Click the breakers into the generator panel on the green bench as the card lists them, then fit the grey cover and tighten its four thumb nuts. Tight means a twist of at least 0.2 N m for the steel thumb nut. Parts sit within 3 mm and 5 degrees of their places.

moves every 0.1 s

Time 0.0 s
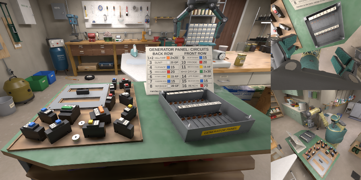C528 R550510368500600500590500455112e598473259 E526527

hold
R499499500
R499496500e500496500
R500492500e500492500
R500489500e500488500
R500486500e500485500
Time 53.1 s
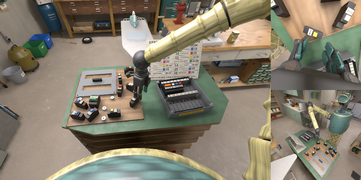C549 R505644373500600500554500584054e598513343 E499548

R479506492500506500500e480500508
R488503495500503500500e489500505
R494502498500502501500
hold
R499500500
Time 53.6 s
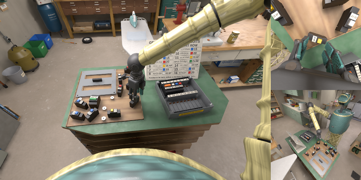C549 R500646371500600500558500581054e591513345 E499548

hold
hold
R500510500
R500519500500501500500
R500521501
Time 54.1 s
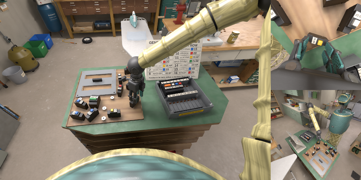C549 R499651371500600500559500581054e589515347 E499548

R500517501e495508506
R500509499e498507504
R500502499
hold
R500500500500500500477
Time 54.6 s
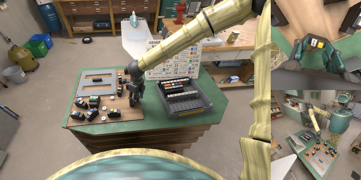C549 R500655371500600500559500581054e588518349 E499548

hold
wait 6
R500500500
hold
hold
R500493500
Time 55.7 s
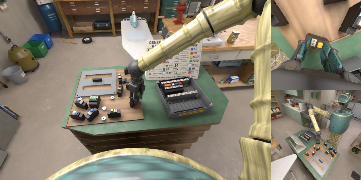C549 R500655371500600500559500581041e588518348 E499548

R500483500
R500466500e511484487
R501453500e517480482
R506451502500498500500e520480480
R512458504500497500500e523486481
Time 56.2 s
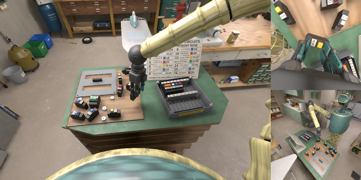C549 R502634372500600500558500582041e595509341 E499548

R522474508500494500500e528496484
R531488512500491500500e532505487
R543496516499488500500e539512487
R553498520500486500500e546516484
R561500523500483500500e550519480
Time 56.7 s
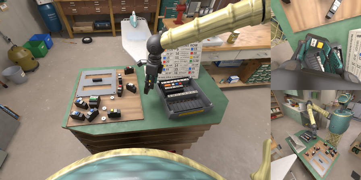C549 R524628381499600500539501592041e616512332 E499548

R568500525500481499500e550521477
R570500527501481499500e549523475
R570500527501481499500e544523475
R568502526500481499500e538522476
R564504525500482499500e532521479
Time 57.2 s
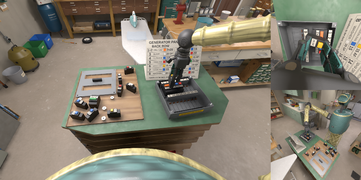C549 R563629395499600499503501600041e642524319 E499548

R557507522501484499500e525519483
R549509519501486499500e519517488
R538509515500489499500
R527508511500492500500
R516506507501495500500
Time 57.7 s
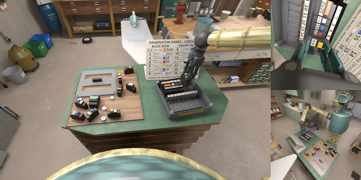C549 R585634404499600499481501598041e652534312 E499548

R507502504501497499500
R502500501
hold
hold
R500499500
hold
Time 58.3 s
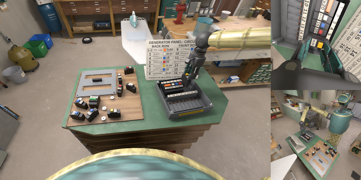C549 R587635404500600500480500598041e652534312 E499548

hold
hold
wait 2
R499511500500500501500
R499522500
R500528500e499513508
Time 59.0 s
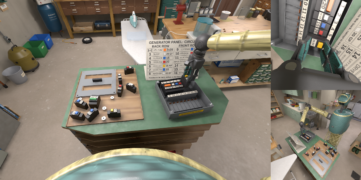C549 R587639405500600500480500598041e652536314 E499548

R500529499500501500500e499513508
R499524499e498509507
R499517499e499507505
R499513499e499507504
R499513499
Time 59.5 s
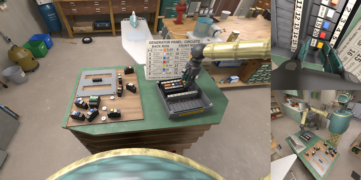C549 R587652404500600500481500598041e651541317 E499548

R499512500
R499510500
R499510500
R500509500
R500503500
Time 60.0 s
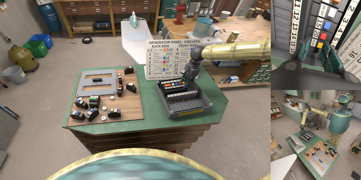C548 R587654405500600500481500598041e651541319 E499548

R500497500
R500496500
hold
hold
R499499499500500500500
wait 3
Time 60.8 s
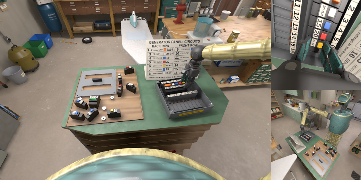C549 R587654404500600500481500598041e650541318 E499548

R499499499500500500513
hold
hold
hold
R500497500
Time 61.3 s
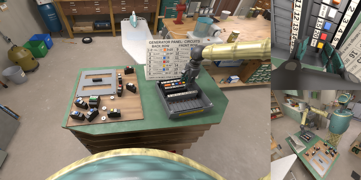C549 R587654404500600500481500598054e650541318 E499548

R499488500
R495479499
R488472496500501500500e500489494
R480472493500503500500e497488497
R471483488500505500500e492488503
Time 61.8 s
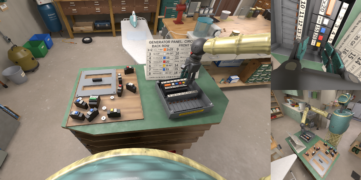C549 R582642403500600500483500599054e650535316 E499548

R460494484499506500500e486488510
R449499480499507500500e479487517
R441499478500509500500e474485520
R435499475500510500500e467483524
R432499473500510500500e462483526
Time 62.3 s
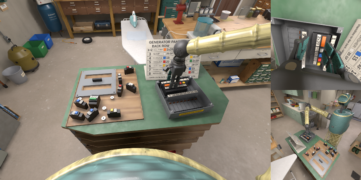C549 R553641391500600500498500600054e637527325 E499548

R430499473500510500500e457483527
R430500472499511501500e452485528
R429500472499511501500e449485527
R430500473500510501500e445486526
R430500473500510501500e442487524
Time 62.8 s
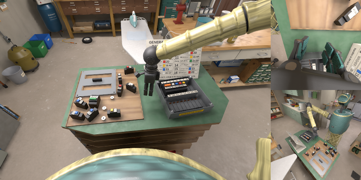C549 R515641376500600500518500598054e609518340 E499548

R430500473500511501500e438488521
R430500473500511500500e435491519
R429501473500510500500e433493516
R429502474500510501500e432494512
R430503474500511501500e432497509
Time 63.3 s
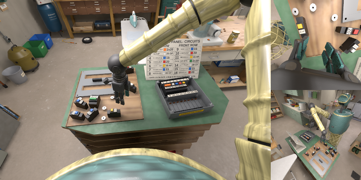C549 R476641361501600500538500593054e572512349 E499548

R433504475500510501500e433499506
R438506477500509501500e438502503
R445506480500508501500e446504500
R455505484500507501500e456504498
R466503488500505501500e467503498
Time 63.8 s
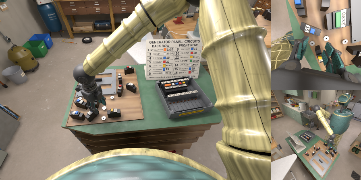C549 R447644349501600500552500586054e540513350 E499548

R476503491500503501500e478503499
R486502495500502501500
R493501498
hold
hold
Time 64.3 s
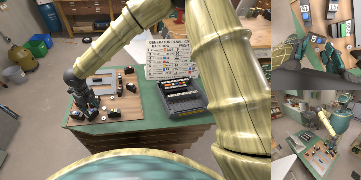C549 R437645345500600500556500583054e532514349 E499548

R498509499500501500500
R496518499500502500500
R496521499
R499517500e494510504
R501510500
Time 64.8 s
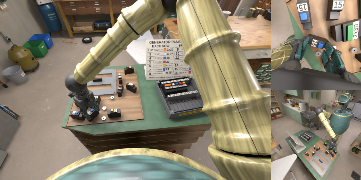C549 R436653345500600500557500582054e528518350 E499548

R501503500
hold
R499500499500500500477
R500500500
hold
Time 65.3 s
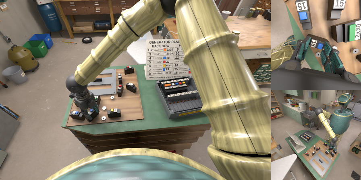C549 R436654345500600500557500582041e528518351 E499548

hold
hold
hold
R500500500500500500513
hold
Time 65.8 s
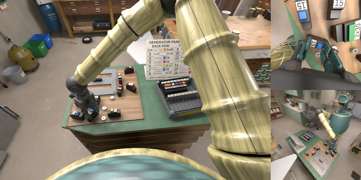C549 R436654345500600500557500582047e528518351 E499548

hold
hold
R500494499
R500485499
R500480500
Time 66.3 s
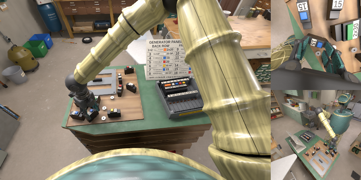C549 R436651345500600500557500582054e529516350 E499548

R500480500e509491497
R500486500e508495499
R500494501
R499499500
hold
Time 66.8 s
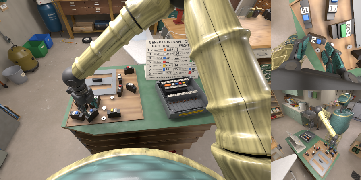C549 R436645345500600500557500582054e532514349 E499548

hold
hold
hold
hold
R501510499
R502520498
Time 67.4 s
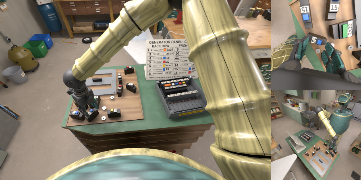C549 R436648345500600500557500582054e531514349 E499548

R501522498e492510504
R500518500e495510504
R500510500e497506502
hold
hold
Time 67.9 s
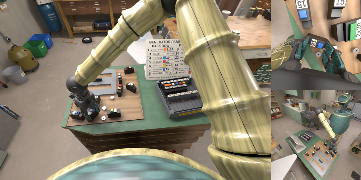C549 R436654345500600500557500582054e528518351 E499548

R500500500500500500477
hold
hold
hold
R500500499
hold
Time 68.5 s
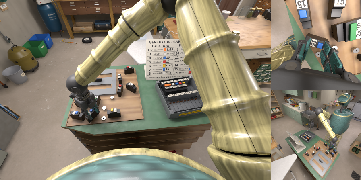C549 R436654345500600500557500582041e528518351 E499548

hold
hold
R500493500
R500484500
R500469500e514484495
R501456499e520478492
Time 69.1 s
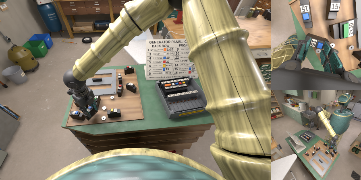C549 R436645345500600500557500582041e531514349 E499548

R506451501500499500500e525477491
R511456503500498500500e528481492
R519470508500497500500e530487496
R528485511500496500500e534494500
R539495515500494500500e541499502
